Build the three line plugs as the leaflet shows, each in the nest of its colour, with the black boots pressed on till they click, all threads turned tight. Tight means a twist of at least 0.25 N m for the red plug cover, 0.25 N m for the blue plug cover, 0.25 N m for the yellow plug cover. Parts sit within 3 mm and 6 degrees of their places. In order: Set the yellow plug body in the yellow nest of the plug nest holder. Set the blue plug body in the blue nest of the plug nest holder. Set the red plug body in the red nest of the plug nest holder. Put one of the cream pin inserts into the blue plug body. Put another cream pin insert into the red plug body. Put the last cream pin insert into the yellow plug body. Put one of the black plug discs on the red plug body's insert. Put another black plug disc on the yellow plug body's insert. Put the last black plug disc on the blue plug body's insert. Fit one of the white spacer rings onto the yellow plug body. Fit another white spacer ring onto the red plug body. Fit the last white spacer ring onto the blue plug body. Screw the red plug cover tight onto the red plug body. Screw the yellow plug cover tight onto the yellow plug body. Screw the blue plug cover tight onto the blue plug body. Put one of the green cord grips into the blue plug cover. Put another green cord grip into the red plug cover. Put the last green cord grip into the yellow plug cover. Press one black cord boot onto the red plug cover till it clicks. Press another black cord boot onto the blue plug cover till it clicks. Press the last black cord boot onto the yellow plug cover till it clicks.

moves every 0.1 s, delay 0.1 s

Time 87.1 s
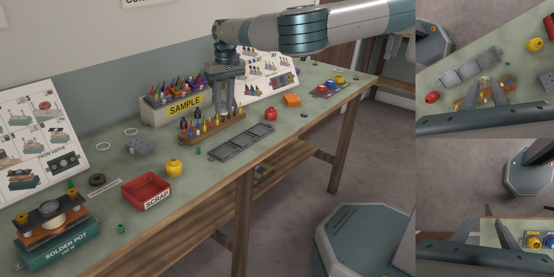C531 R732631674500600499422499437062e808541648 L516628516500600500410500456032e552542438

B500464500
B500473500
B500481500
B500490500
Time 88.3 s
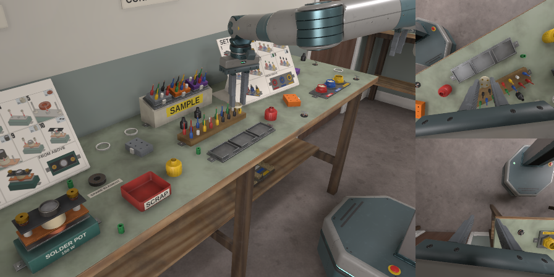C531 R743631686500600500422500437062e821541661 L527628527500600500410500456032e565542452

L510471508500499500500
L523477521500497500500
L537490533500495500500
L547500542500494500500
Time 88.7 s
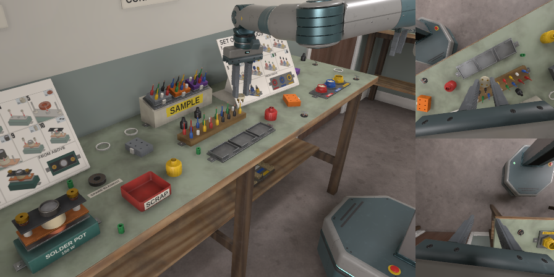C531 R743631685500600500422500437062e821541661 L531620530500600501411500454032e565541452

L551506547500494500500e486505530
L552507548500493500500e484504537
L553508548500493499500
L553507548500493499500
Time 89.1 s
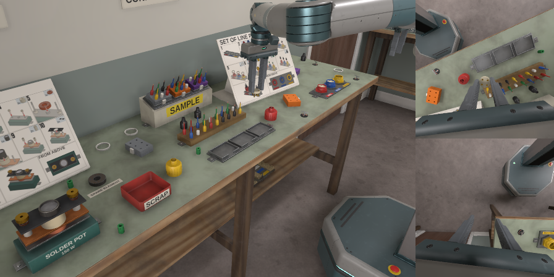C531 R743631686500600500422500437062e821541661 L547621546499600500415499448032e561542460

L553508548501493499500
L553508548501493500500
L553508548501494500500
L553507548500494500500e489510559
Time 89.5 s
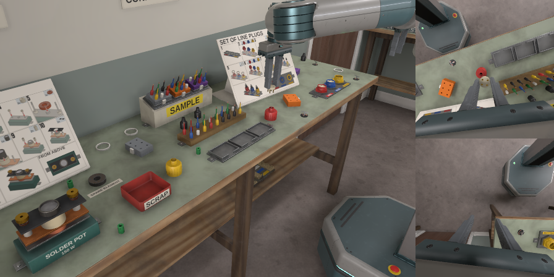C531 R743631686500600500422500437062e821541661 L564624561499600500419500441032e556545475

L553508547500493499500e492511562
L552508547500493500500e495511566
L553508547501493500500
L553507547501494500500
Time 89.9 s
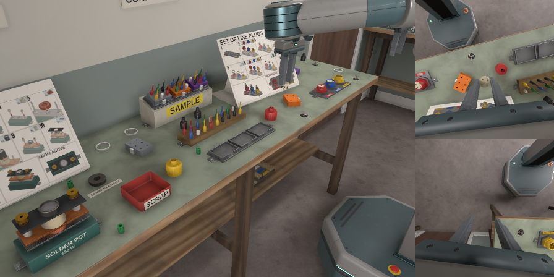C531 R743631686500600500422500437062e821541661 L579627575500600500423499436032e553549495

L553507548501493499500
L552508548501493499500
L552508547500493500500e514515570
L552508547500494500500e518513570
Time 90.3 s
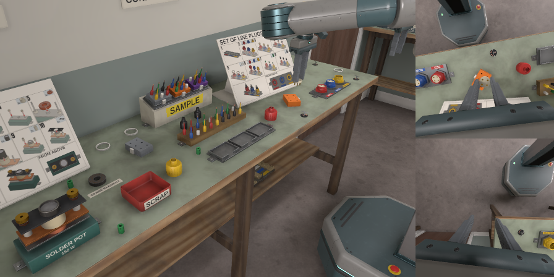C531 R743631686500600500422500437062e821541661 L596629591500600500428500430032e554554517

L552508547501494500500e522512569
L553508547501493500500
L553508547501493500500
L552507547501493500500
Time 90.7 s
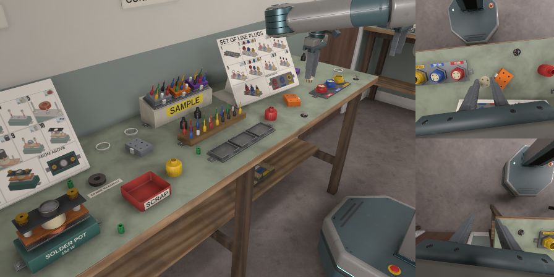C531 R743631686500600500422500437062e821541661 L613632606500600500434499425032e561558540

L552507547501493500500
L552507547501494500500e540511559
L553507547501494500500e543509557
L552508547501494500500e546509554
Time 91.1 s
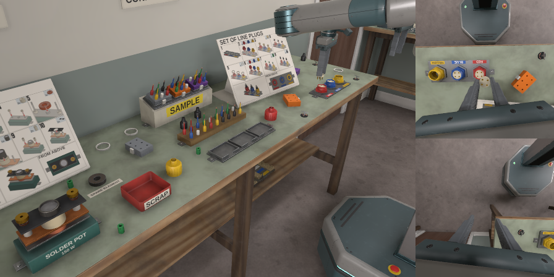C531 R743631686500600500422500437062e821541661 L632635624499600499440499420032e572563560

L552508547501493499500e549509552
L552508547501493499500
L552507547501493500500
L549506544501494500500
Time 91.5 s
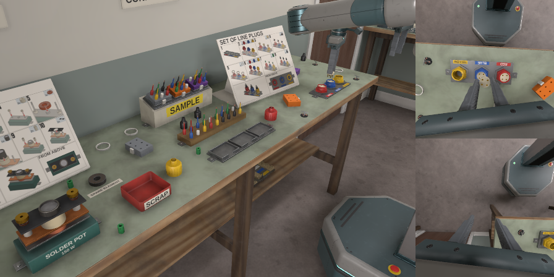C531 R743631686500600500422500437062e821541661 L649638640500600499447499415032e588565577

L545505540501494500500
L535504531
L524503521501497500500
L513501512
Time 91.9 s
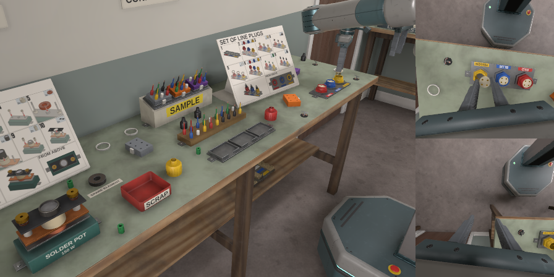C531 R743631686500600500422500437062e821541661 L663640652500600499452499412032e604568589

hold
hold
L501499499
hold
hold
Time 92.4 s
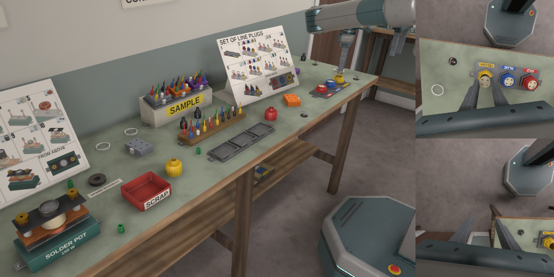C531 R743631686500600500423500437062e821541661 L665641655500600500453499412032e608568591

hold
hold
L499499497
L498499497
hold
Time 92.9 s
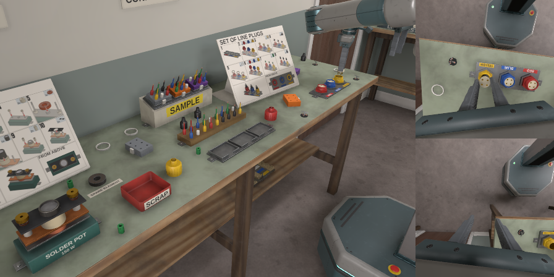C531 R743631686500600500422500437062e821541661 L665641654500600500453500412032e608568591

hold
hold
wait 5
L500504500
L499510500
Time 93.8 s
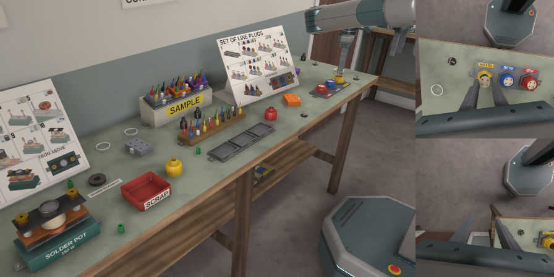C531 R743631686500600500422500437062e821541661 L665641654500600500453500412032e608568591

L499516500500501500500e504506500
L499519500e504507499
L500517499
L500514499501500500500
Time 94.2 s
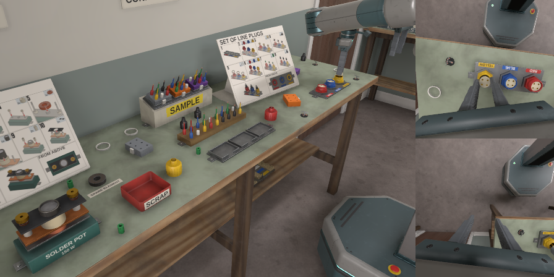C531 R743631686500600500422500437062e821541661 L664646655500600499452499412032e608570591

L500508499
hold
hold
hold
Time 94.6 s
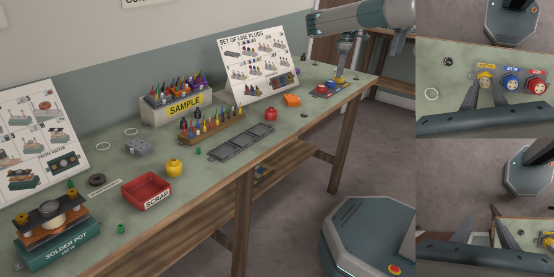C531 R743631686500600500422500437062e821541661 L665649655500600500452500412032e609572590

L500500498500500500509
hold
hold
hold
L500497499
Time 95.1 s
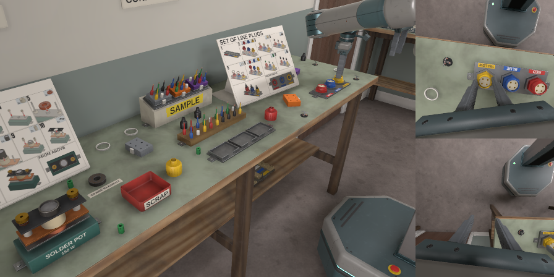C531 R743631686500600500422500437062e821541661 L664649655500600500452500412041e609572590

L500492499
L499486497500502500500
L494485490500509500500
L487486481500519500500
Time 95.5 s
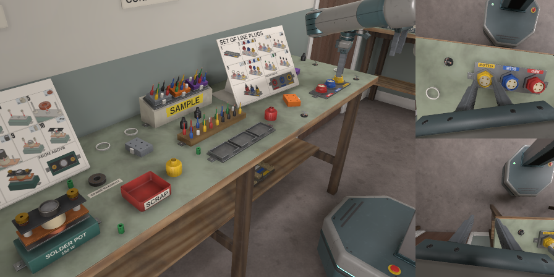C531 R743631686500600500422500437062e821541661 L664647654500600500451500413041e608571590

L477490468500533500500
L469494457500544500493e458487475
L465496450499552500500e453485469
L462497446499556500500e452484465
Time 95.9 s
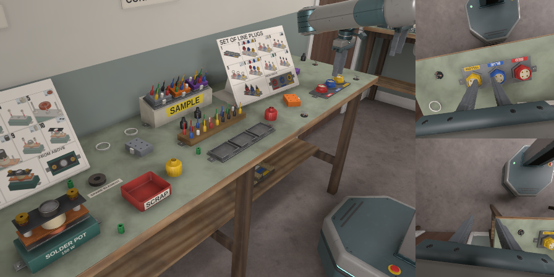C531 R743631686500600500422499437062e821541661 L658644647500600501428500431039e599568585

L462497445499557500500e453484462
L461498444499558500500e455483460
L461497444499558500500e457479459
L461497443499559500500
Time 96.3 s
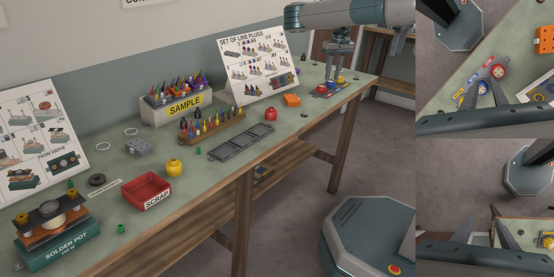C531 R743631686500600500422500437062e821541661 L646644630500600501401500487034e583563573

L461497444499559500500
L461498444499558500500
L461498444499558500500
L461498444499558501500
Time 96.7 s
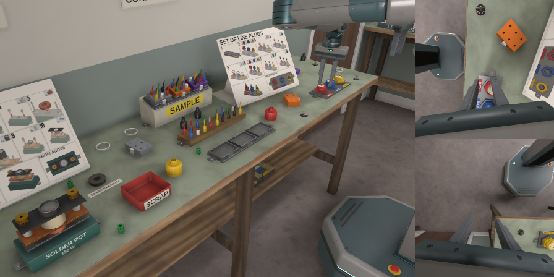C531 R743631686500600500422500437062e821541661 L633643612500600501414500550034e569556558

L461497444499559501500e471474447
L461497444499559500500e474472445
L461497444499559500500
L461497444499558500500
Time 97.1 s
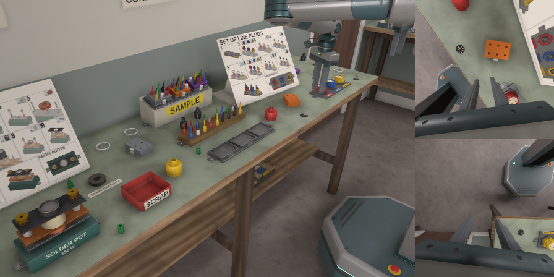C531 R743631686500600500422500437062e821541661 L618642592500600500470500595034e560548540

L462498445500558500500
L464498447500556500500
L469500454500549500500
L475503464500540500500
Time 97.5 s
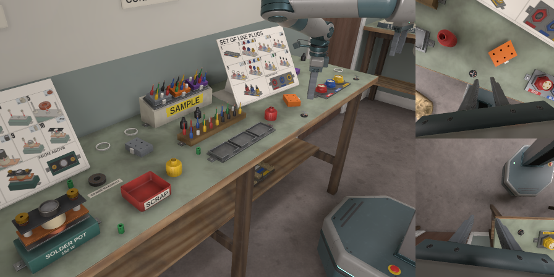C531 R743631686500600500422500437062e821541661 L606642575500600501532499595034e553541520

L483507476499526500500
L490510486499514501500
L496509493
hold
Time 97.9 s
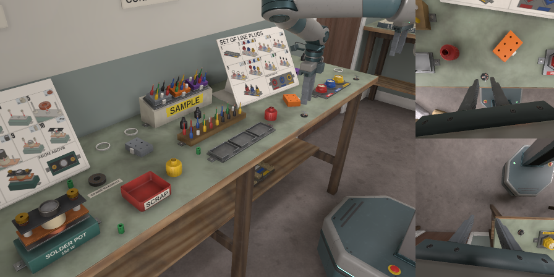C531 R743631686500600500422500437062e821541661 L601644568500600500558500581034e552538509

hold
L500500498
hold
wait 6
L501506499
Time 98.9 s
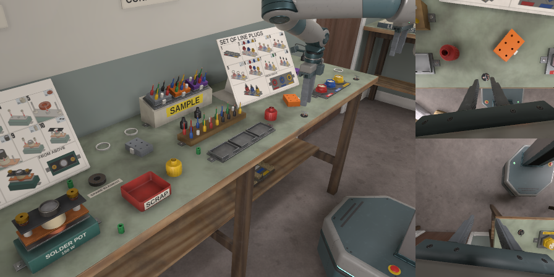C531 R743631686500600500422500437062e821541661 L600645567500600500559500581034e552539509

L502514500e500507506
L504524500e501516509
L504531500e501519510
L504529499
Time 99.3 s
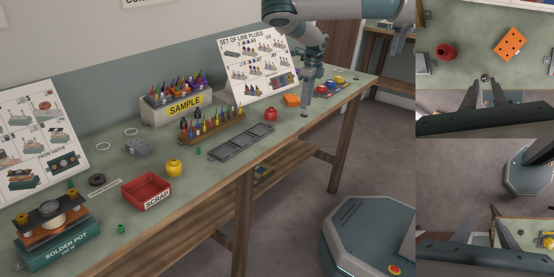C531 R743631686500600500422500437062e821541661 L601649567500600500559500581034e552541510

L502522499
L501512499
hold
hold
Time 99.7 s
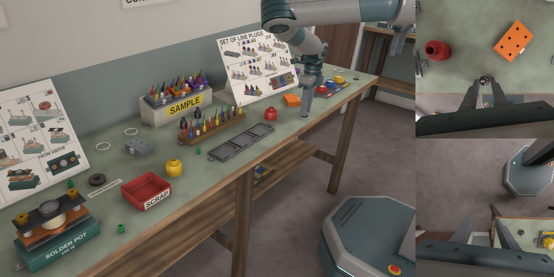C531 R743631686500600500422500437062e821541661 L602657567500600500559500581034e553547513

hold
L500500499501500499466
hold
hold
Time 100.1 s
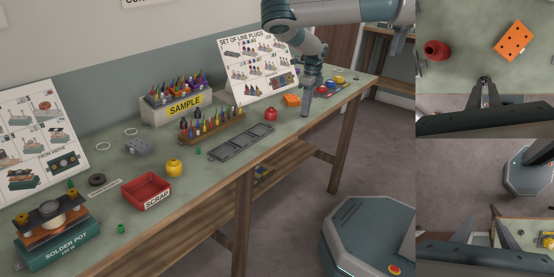C531 R743631686500600500422500437062e821541661 L602658568500600500559500581002e553547513

L500499499500500500500
hold
hold
hold
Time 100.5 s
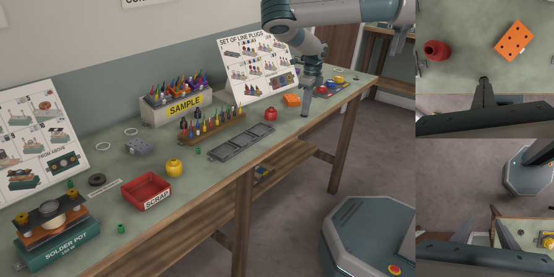C531 R743631686500600500422500437062e821541661 L602658568500600500559500581001e553547512

hold
L500494498
L500487498
L500473500
L503464503500498500500
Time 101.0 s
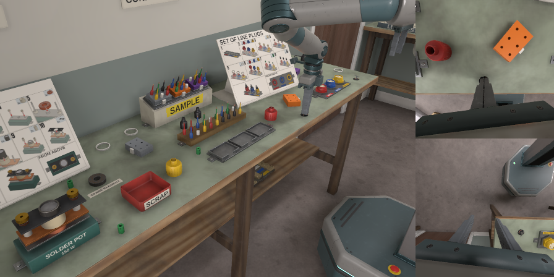C531 R743631686500600500422500437062e821541661 L602657568500600500559500581001e553546512

L510464517500488500500
L519472531500477500500
L527484545500467500500
L531492554500461500500e512511561
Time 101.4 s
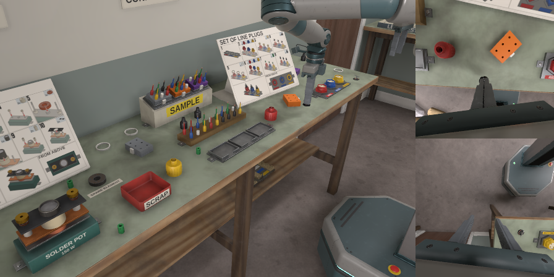C531 R743631686500600500422500437062e821541661 L603647570500600500553500585001e553541515

L534497558500458500500e517516566
L534498559500457500500e519516563
L535499558501457500500e523518561
L535498559501457500500e526518559
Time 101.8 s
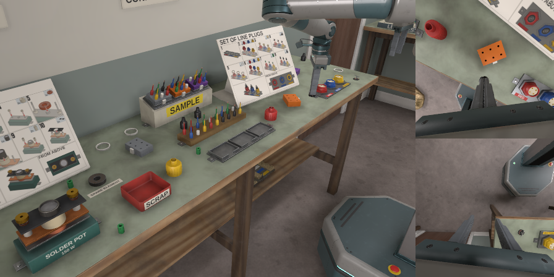C531 R743631686500600500422500437062e821541661 L614644590500600499507501600001e558545535

L535499559501457500500e529516558
L535499559501457499500
L532499554501460500500
L528499547501464500500
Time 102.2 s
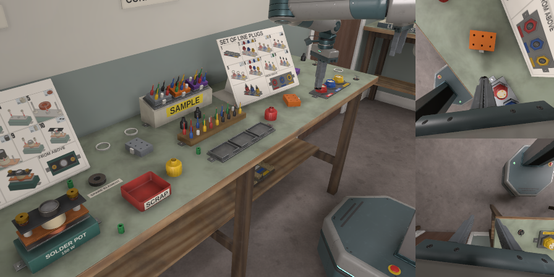C531 R743631686500600500422500437062e821541661 L626644610500600499460500592001e566550554

L521499535501473500500
L515498524501481500500
L508499513
L504499506501495500500
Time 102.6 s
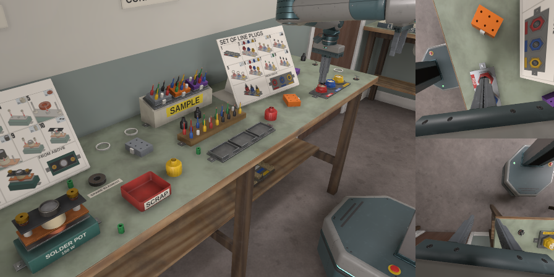C531 R743631686500600500422500437062e821541661 L633644622500600499433500574001e574554566

hold
hold
hold
hold
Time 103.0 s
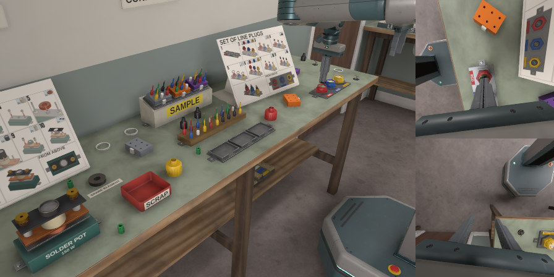C531 R743631686500600500422500437062e821541661 L634644625500600500428500570001e575554567

hold
L500499498
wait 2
L500505498
L500510498
L500513498
L500512499
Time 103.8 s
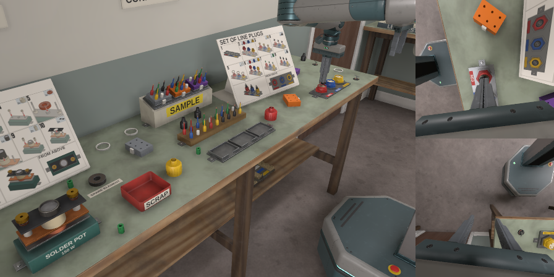C531 R743631686500600500422500437062e821541661 L634645625500600500428500570001e575555567

hold
hold
hold
hold
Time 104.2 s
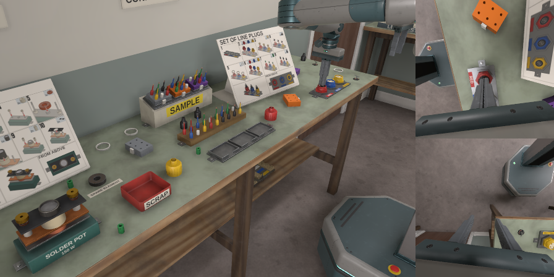C531 R743631686500600500422500437062e821541661 L634648625500600500428500570001e576557567

R498499498500504500472 L500500498500500500515
R496500497500508500500 L500499498
R491501496500517500500 L500493499
R487503495500526500500 L499487498500499500500
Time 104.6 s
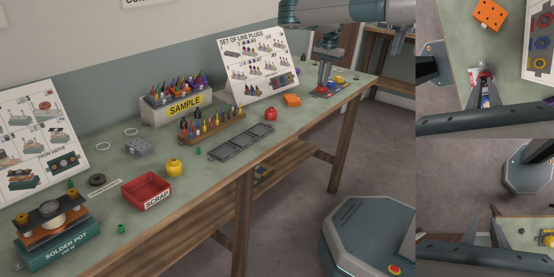C531 R742631686500600500419500441034e821541662 L634648624500600500428500570016e576558567

R481504493500538500500 L492479495500494500500
R477506491500547500500 L481475490500487500500e486482486
R473506490500553500500 L465476482500477500500
R472507490501556500500 L450482475500467500500
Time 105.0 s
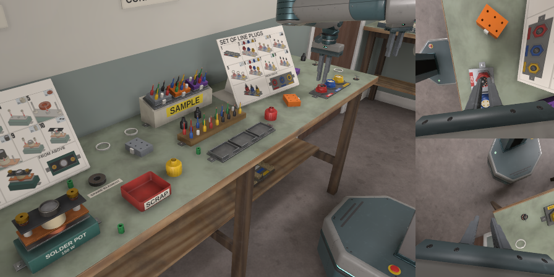C531 R737633684500600499404500472034e816540666 L632643624500600500425500566016e574554565

R471507489500558500500 L441486470500461500500
R471507489500559500500 L437488469500458500500
R471507490500559500500 L437489469500457500500
R471508490500559500500e467498523 L437490468500457500500e476491445
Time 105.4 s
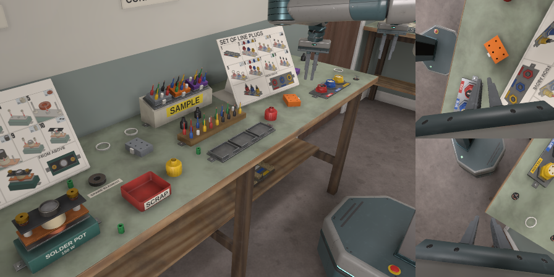C531 R726636681500600500409500542034e808539674 L612638614500600500403500526016e564551550

R471507490500559500500e466498522 L436490468500457500500
R471507490500559500500e465497522 L436489468500457500500
R471507489501559500500 L436489468500457500500
R471508489501559500500 L437489468500458500500
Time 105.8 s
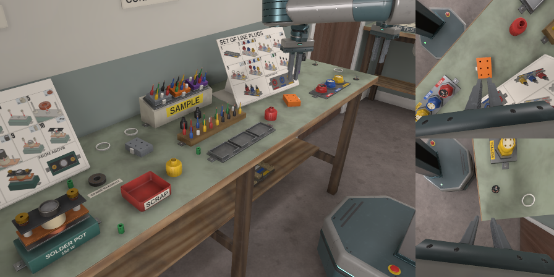C531 R717638678500600500454500589034e797539681 L592635605500600500403500478016e557548531

R471507489501559500500 L440490470500460500500
R471507490500559501500 L447491473500464500500
R472508490500559501500e465506514 L458492479500472500500
R472508490500559501500 L471494485500481501500
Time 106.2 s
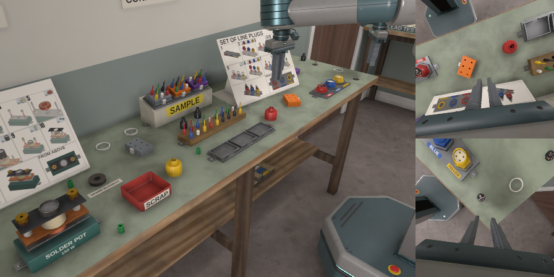C531 R708641675500600500518500598034e786540687 L573632596501600500421501438016e553547516

R472508490500558500500 L484496491500489501500
R473507490500556500500 L493498495
R475506491500550500500 L498499498
R479505492501542501500e476506507
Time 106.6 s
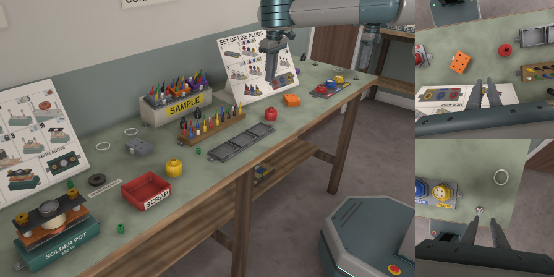C531 R699644672501600500573500568034e776543690 L567631593500600500430500428016e553546510

R485503494501531501500
R490502496500521500500
R495501497500512500500
R498500498500506500500
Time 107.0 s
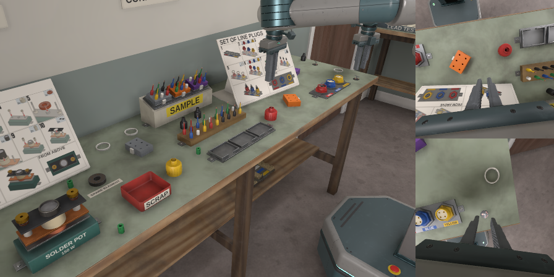C531 R693645671500600500592500539034e769545692 L567631593500600500430500428016e553546510

hold
hold
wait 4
R500499498 L501499500
hold
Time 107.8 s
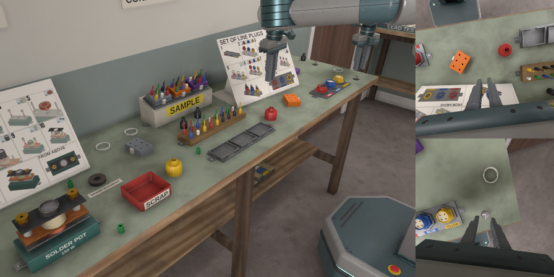C531 R693645670500600500593500536034e768545692 L567631593500600500430500428016e553546510

hold
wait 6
R501505500500497500500
R502513501500494500500
R502524502500491500500
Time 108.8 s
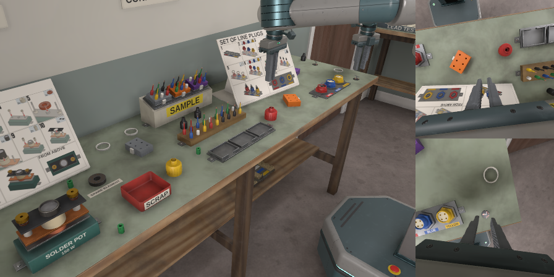C531 R693646670500600500593500537034e768545692 L567631593500600500430500428016e553546511

R503531503500490500500
R502529502500492500500
R501521500
R501512499
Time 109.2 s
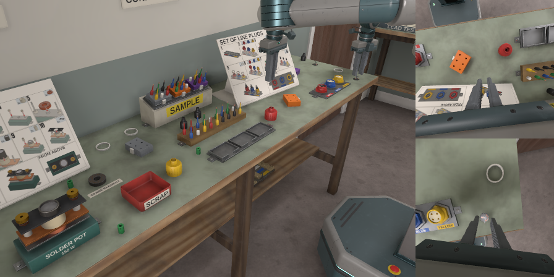C531 R694654671500600500589500546034e767549692 L567631593500600500430500428016e553546511

hold
hold
hold
R500499500
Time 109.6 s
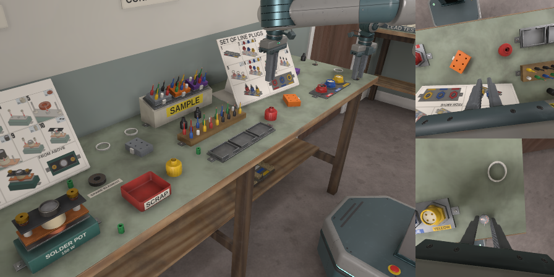C531 R694658671500600500588500547034e766551692 L567631593500600500430500428016e553546511

R500499500500500500466
hold
hold
hold
hold
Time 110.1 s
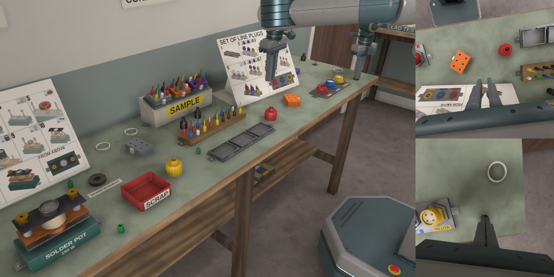C531 R694658671500600500588500547001e766551692 L567631593500600500430500428016e553546511

hold
R501493499
R500484499
R499470498e504485501
R496460496500497500500e504480502
